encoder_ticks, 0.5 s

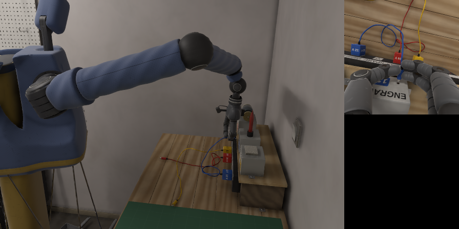R joints 113 24 -120 87 -72 25 76, 848 -138 156, -7 2 -100, 25 97 1, 0, tips 0 -13 159, 15 8 161, -15 10 161. Torso joints 692. Base. Camera 276 -1397 764, 21 92 -34, 98 -22 1
3333,2322,686,3042,1230,2338,2909,0,0,-13,159,15,8,161,-15,10,161,692,0,0,2048

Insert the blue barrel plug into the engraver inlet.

3325,2315,678,3008,1230,2343,2879,0,0,3,148,15,-5,152,-15,-5,152,692,0,0,2048
